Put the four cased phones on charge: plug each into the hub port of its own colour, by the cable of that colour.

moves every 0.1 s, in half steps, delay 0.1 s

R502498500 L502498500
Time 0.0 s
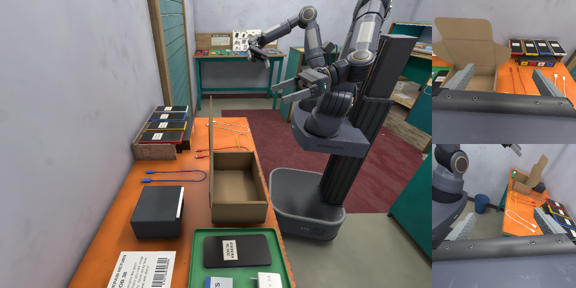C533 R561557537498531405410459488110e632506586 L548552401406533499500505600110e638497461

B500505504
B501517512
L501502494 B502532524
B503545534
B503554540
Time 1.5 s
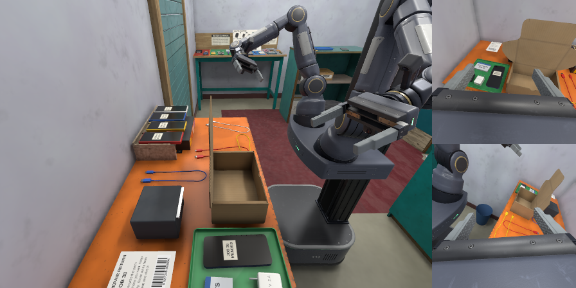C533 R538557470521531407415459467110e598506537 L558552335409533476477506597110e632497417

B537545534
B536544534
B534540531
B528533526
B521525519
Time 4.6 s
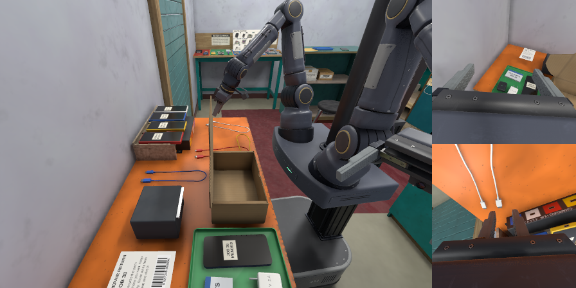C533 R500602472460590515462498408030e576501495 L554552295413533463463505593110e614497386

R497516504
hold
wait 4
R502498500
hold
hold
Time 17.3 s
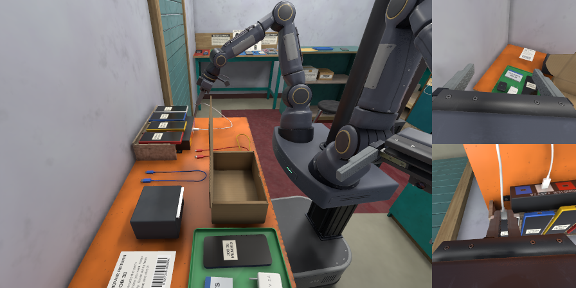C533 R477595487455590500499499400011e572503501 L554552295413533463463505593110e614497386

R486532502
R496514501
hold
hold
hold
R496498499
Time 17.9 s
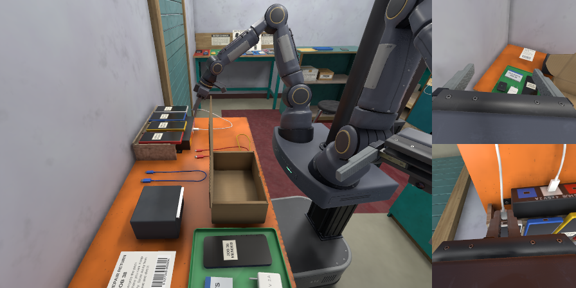C533 R474601487455589500499499400011e564506501 L553552295413533463463505593110e614497386

R488498500
R486498500
R486498500
R488500500
R490500500
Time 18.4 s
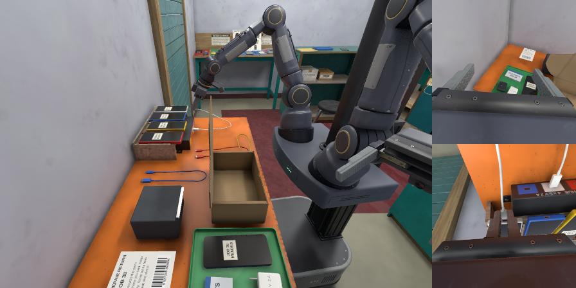C533 R471601487455589500499499400011e562507501 L553552295413533463463505593110e614497386

R492498501
R490498500
R488498500
R484498499
R480498499
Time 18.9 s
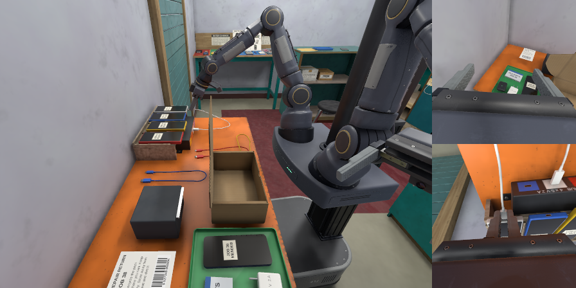C533 R469601487456590500499500400011e560508501 L554552295413533463463505593110e614497386

R478498500
hold
hold
R490498500501500506500
R496498499
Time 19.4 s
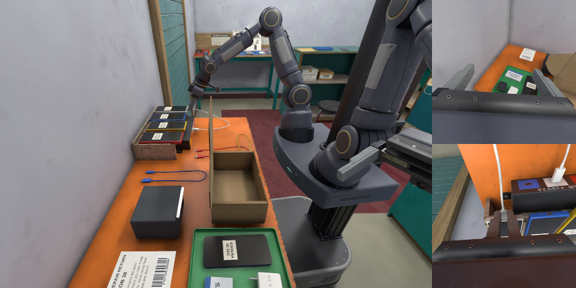C533 R468601487457590500499500400011e559508501 L554552295413533463463505593110e614497386

R502498498
R506498499
hold
hold
hold
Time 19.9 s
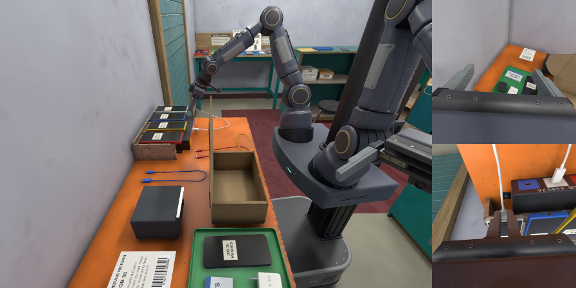C533 R468601487455589500499500400011e560508500 L553552295413533463463505593110e614497386

hold
hold
R504496501
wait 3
R502496498500500500510
hold
R502498500
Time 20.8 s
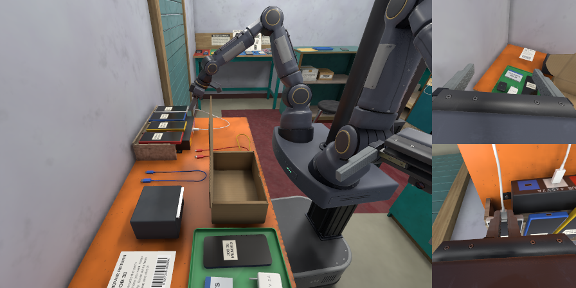C533 R468601487455590500499500400011e560507500 L553552295413533463463505593110e614497386

hold
hold
hold
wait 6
R509478495500500500520
R518458487500498502500
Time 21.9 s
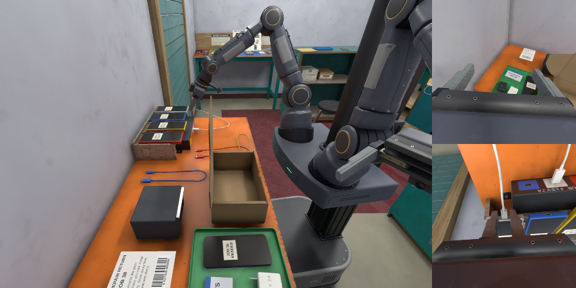C533 R468601487455589500499500400021e560507500 L553552295413533463463505593110e614497386

R531454459499490504500
R539462425499482506500
R539478403497478508500
R536496396497476508500
R534504396499476508500
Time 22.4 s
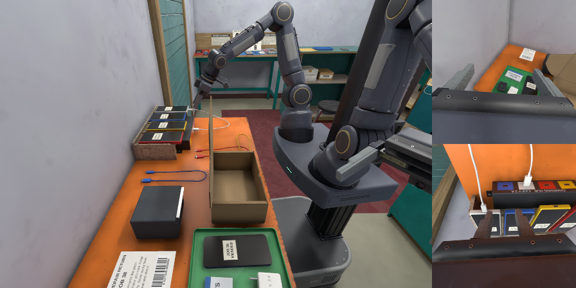C533 R476591472452587494510499401041e569503499 L554552295413533463463505593110e614497386

R536504393497476508500
R536504395497476508500
R537504391496476510500e486500486
R536502393496476510500
R536504396497476508500
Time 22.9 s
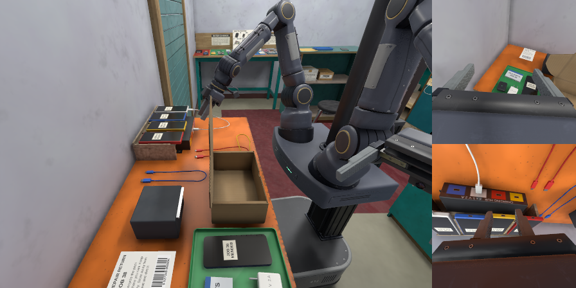C533 R485593443448583481532499405041e568502495 L553552295413533463463505593110e614497386

R536508396497476508500
R533516400499478508500
R521542424499484506500
R506566454497490504500
R497562481
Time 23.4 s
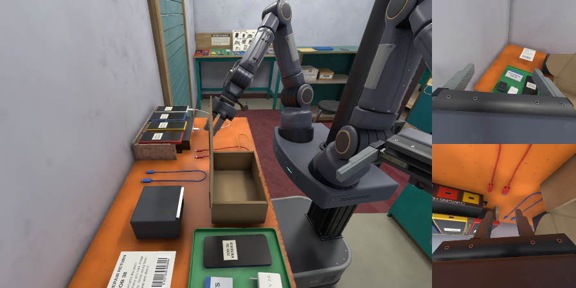C533 R493598417447579469550500414041e561503484 L554552295413533463463505593110e614497386

R499544494
R500520500500500500500
hold
hold
hold
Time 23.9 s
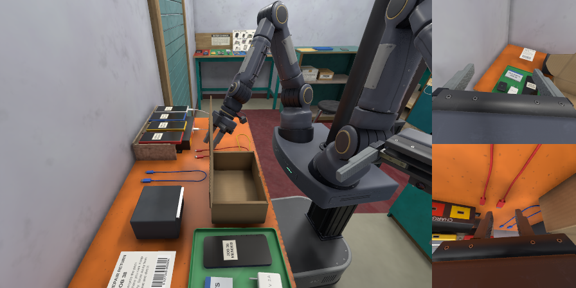C533 R492608415448579468552500415041e556504475 L553552295413533463463505593110e614497386

hold
hold
R499498504
hold
R500498502
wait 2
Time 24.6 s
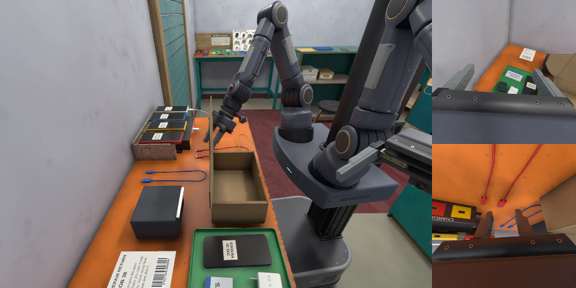C533 R492608415448579468552500415041e556504476 L553552295413533463463505593110e614497386

R495510495
R486524489
R476538484
R471544481
R476536484
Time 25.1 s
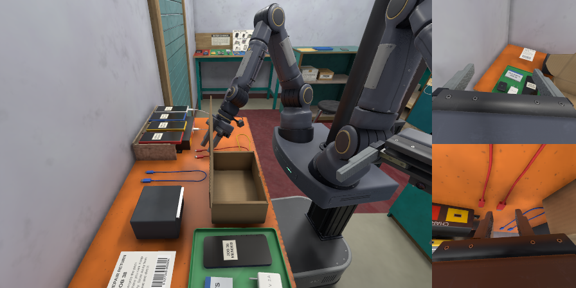C533 R489613413448579468552500415041e551507472 L554552295413533463463505593110e614497386

R485522491
R494508497
hold
hold
R502500502500502500460
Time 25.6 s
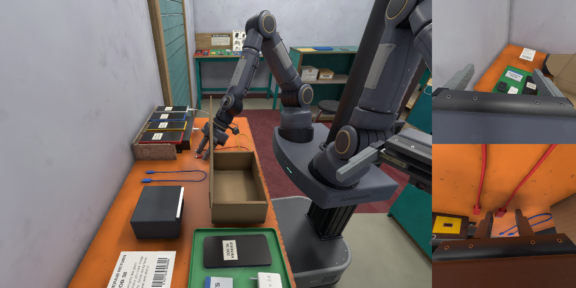C533 R485618410448579468552500415041e544511469 L553552295413533463463505593110e614497386

hold
R502498500
hold
hold
hold
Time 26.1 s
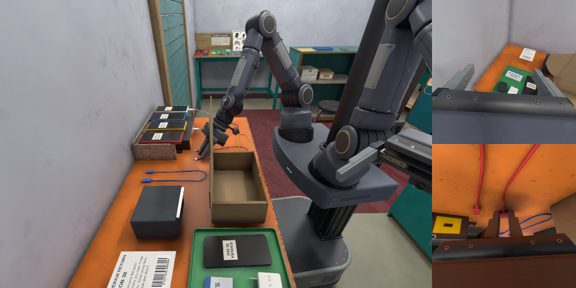C533 R485619410447579468552500414015e544511469 L553552295413533463463505593110e614497386

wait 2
R505480505
R514460511500502500500
R536442524500512500500
R554438540500522500500
R561444557500530500500
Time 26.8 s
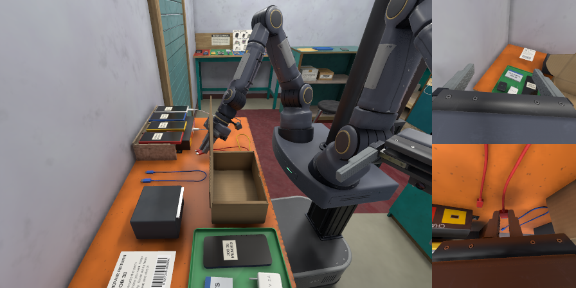C533 R488611413446579470548500412015e552506471 L553552295413533463463505593110e614497386

R557458570500534500500
R538478588502536500500
R512498597502534500500
R478516594500534500500
R452530581500534500500
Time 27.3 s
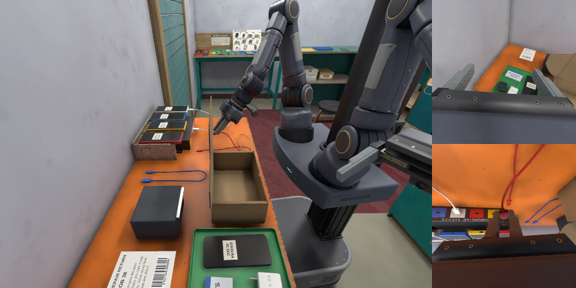C533 R500602433440579487520500402015e568500483 L554552295413533463463505593110e614497386

R438540556500526500500
R438540532500516500500
R453532514500508500500
R471522503
R486510502
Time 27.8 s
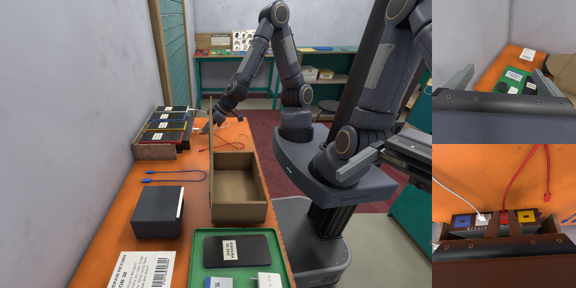C533 R485612446439579500500500400015e557504478 L553552295413533463463505593110e614497386

hold
hold
hold
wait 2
R504498499
hold
